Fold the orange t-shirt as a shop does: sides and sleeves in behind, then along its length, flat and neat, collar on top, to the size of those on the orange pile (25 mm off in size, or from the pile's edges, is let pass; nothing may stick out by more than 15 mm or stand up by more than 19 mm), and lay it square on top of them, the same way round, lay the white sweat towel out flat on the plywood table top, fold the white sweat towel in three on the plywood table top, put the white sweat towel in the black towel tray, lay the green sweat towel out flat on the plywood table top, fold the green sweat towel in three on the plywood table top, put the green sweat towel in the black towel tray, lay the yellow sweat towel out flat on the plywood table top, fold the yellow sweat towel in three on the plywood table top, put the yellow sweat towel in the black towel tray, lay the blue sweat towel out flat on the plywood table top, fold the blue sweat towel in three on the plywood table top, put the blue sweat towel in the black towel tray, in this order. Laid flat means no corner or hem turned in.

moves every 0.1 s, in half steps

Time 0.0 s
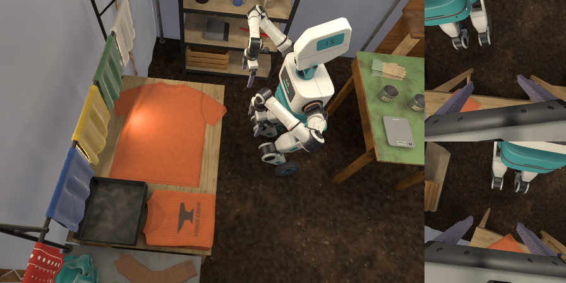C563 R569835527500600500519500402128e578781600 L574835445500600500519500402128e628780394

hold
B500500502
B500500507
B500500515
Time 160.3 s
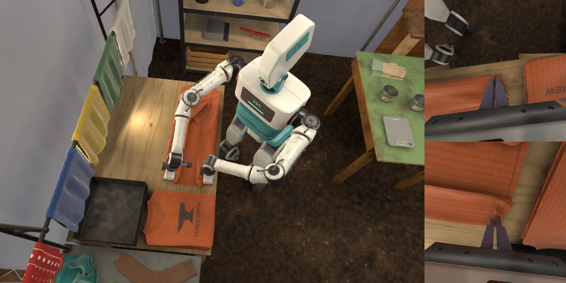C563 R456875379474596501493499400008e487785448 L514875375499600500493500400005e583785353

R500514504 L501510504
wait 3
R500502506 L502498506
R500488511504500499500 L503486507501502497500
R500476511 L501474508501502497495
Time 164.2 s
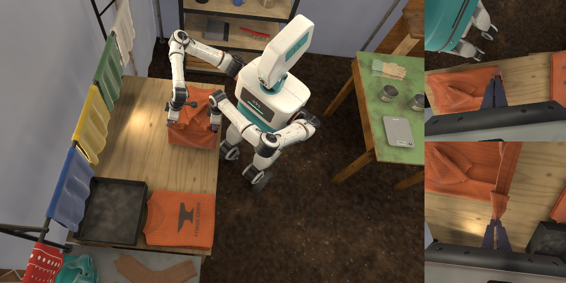C563 R460823435474597503493501400007e472752508 L520824431501600500492500400003e569755374

hold
hold
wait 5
R499500498
R497500497 L497500497 B498500500
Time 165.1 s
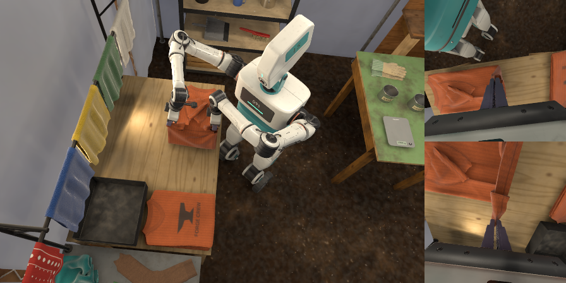C563 R460823435475597503493501400007e472752508 L520824431501600500492500400003e569755374

R495500493 L495500493 B496500500
R493498492 L493500494 B495500500
R492498490 L490500491 B493500500
R489500489e503492490 L488500487 B492500500
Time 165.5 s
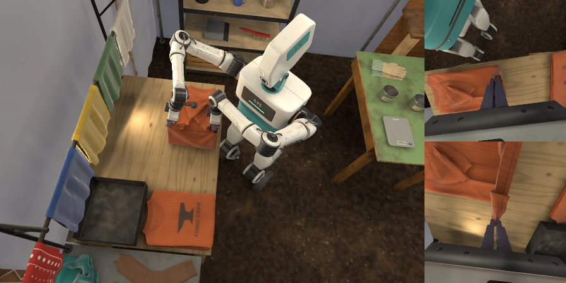C563 R460823435475597503493501400007e474752508 L520824430501600500492500400003e571756375

R487500488 L488500486 B490500500
R485500484 L485500484 B489500500
R482500483 L482500483 B488500500
R480500482 L480500482 B487500500
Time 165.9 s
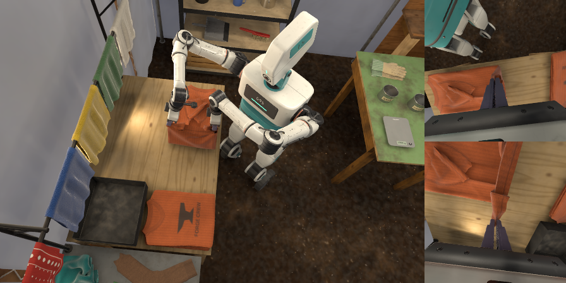C563 R460823435475597503493501400007e477751508 L520824430501600500492500400003e574757378

R479500480 L479500480 B486500500
R478500479 L479500480 B485500501
R478500479 L478500479 B484500501
R478500479 L478500477 B484500500
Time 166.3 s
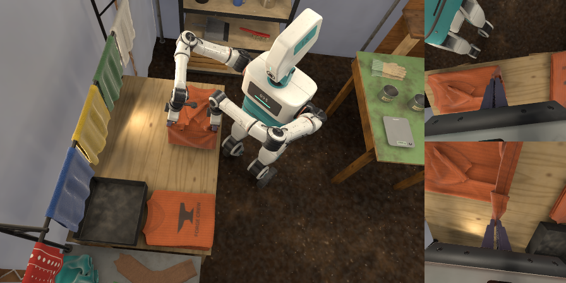C563 R460823435475597503493502400007e482752508 L520824430501600500493500400003e578758383

R478498477 L478498479e499498503 B484500500
R478500477 L478500479e499498503 B483500500
R478500477 L476500477 B483500500
R477498479 L478500477 B484500500
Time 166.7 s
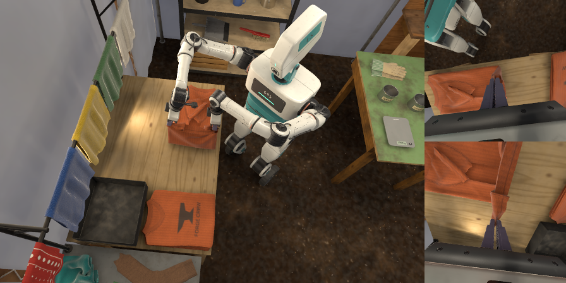C563 R461823435475597503493501400007e487753507 L521824431501600500492500400003e582758389

R477500479 L478500479 B485500500
R478502479 L478500479 B485500500
R480500478 L479500480 B485500500
R482500481 L482500481 B486500500
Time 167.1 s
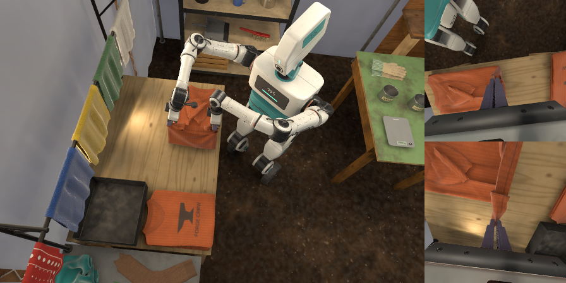C563 R461823435475597503493501400007e492754507 L521824431501600500493500400003e586760395

R482500483 L482500483 B488500500
R483500485 L485500484 B489500500
R486500486 L486500486 B490500500
R488500487 L488500487 B491500500
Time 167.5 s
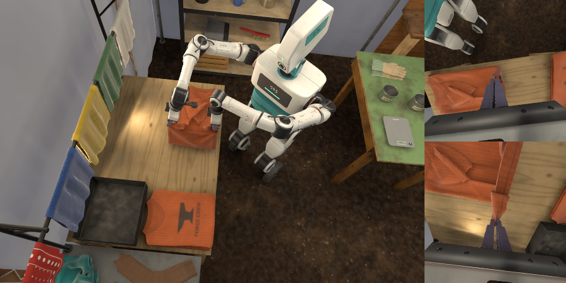C563 R461823435475597503493501400007e496755506 L521824431501600500493500400003e588761399

R489498489 L489500489 B493500500
R493500492 L491500493 B494500500
R495500493 L494500496
R497500497 L499500496 B498500500
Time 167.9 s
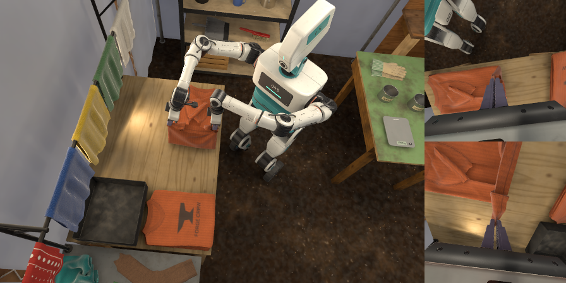C563 R461823435475597503493501400007e498756506 L521824431501600500492500400003e589761402

R496500495 L498500494
R498502494 L498500494 B499500498
R501500493500498500500 L500500496500498500500 B500500495
R503500492 L502500495 B500500491
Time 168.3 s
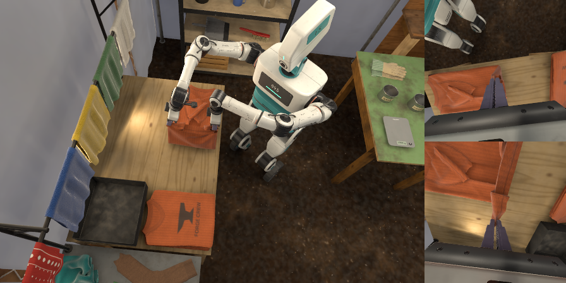C563 R460823436475597503493501400007e499756505 L520824431501600500492500400003e589761402

R504500488500498500500 L503500492500498500500 B500500488
R506500483500496500500 L507500491500496500500 B500500486
R508498477500496500500 L510500487500496500500 B500500484
R510498472500496500500 L511500480500494500500 B500500481
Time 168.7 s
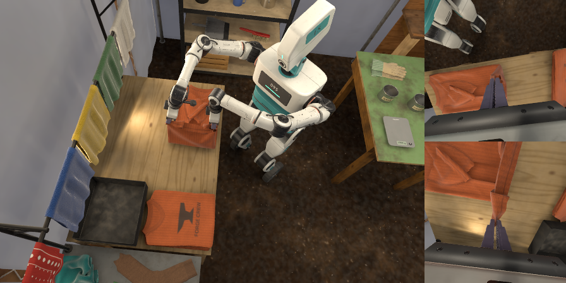C563 R459823439475597504491501400007e500756507 L519824433501600500490500400003e587761401

R513500467500494500500 L513500478500494500500 B500500480
R511500463500494500500 L514500477500494500500 B500500479
R513500458500492500500 L516500474500492500500 B500500478
R515500457500492500500 L517498472500492500500 B500500477
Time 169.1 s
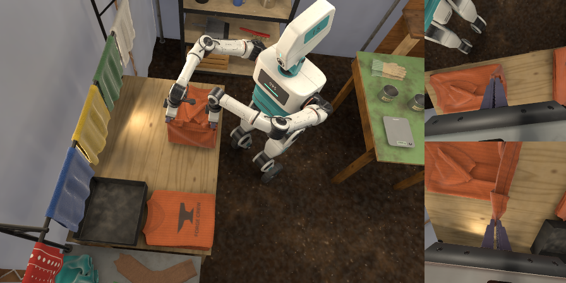C563 R458823441475597504490501401007e503757508 L518824434501600500489500401003e584761398

R514500455498492501500 L517498472500492500500 B500500478
R516500455498492501500 L517500474499492498500 B500500479
R515500453500492500500 L517500472499492498500 B500500480
R514500455500492500500 L517500472500492500500 B500500481
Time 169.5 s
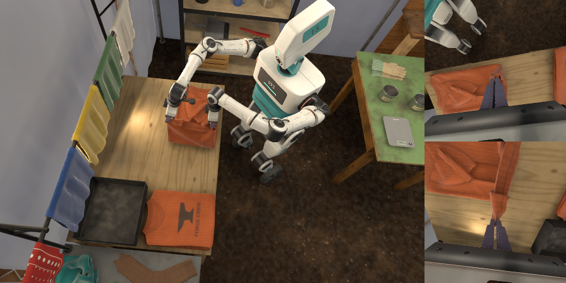C563 R458823441475597504489501401007e507759507 L518824434501600500489500401003e581760395

R513500458500492500500 L517500474500492500500 B500500484
R513500462501492502500 L514500477500492500500e518492480 B500500487
R512500465501494502500 L513500478500494500500 B500500489
R510500470500494500500 L511500480502496499500 B500500492
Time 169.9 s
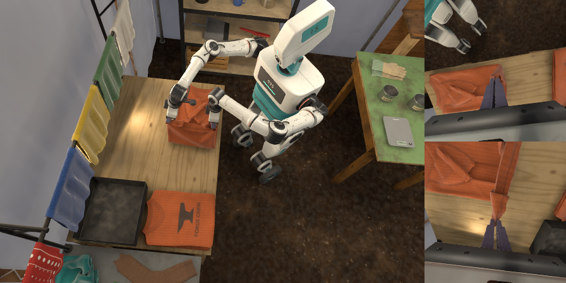C563 R459823439475597504490501400007e510760504 L519824433501600500490500400003e581759392

R507500475 L508500484500496500500 B500500495
R507500480500496500500 L508500488500496500500
R507500484 L507500491
R504500488 L503500492500498500500
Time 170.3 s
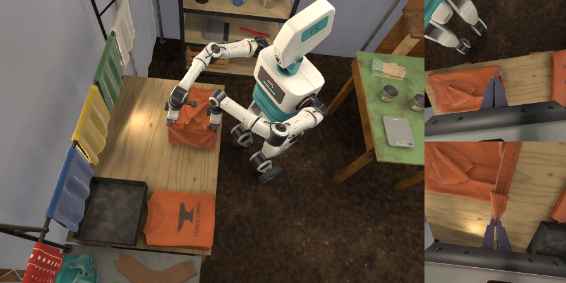C563 R460823436475597503493501400007e512761500 L520824431501600500492500400003e582759389

R501500493 L503500497
hold
L500500500
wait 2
R500500500
hold
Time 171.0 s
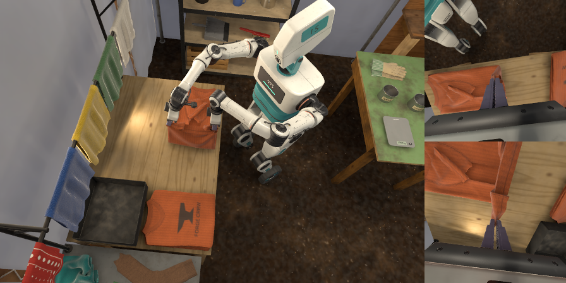C563 R460823435475597503492501400007e513762500 L520824431501600500492500400003e582759389

R500498506 L500498506
R503494518 L502494516
R503492529 L503490529
R503490535 L504490537
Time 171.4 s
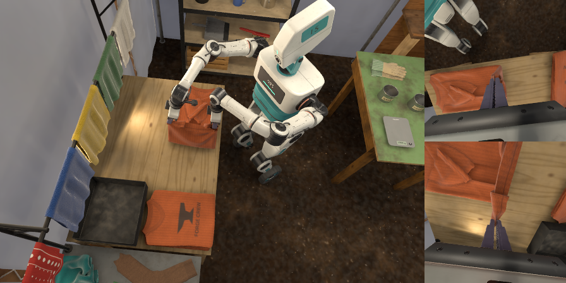C563 R461822439475597503492501400007e511760504 L521823434501600500492500400003e581759390

R505490539 L505490539
R506490543498500501500 L505490543
R506492547 L504492548501498502500
R506494552 L506494552
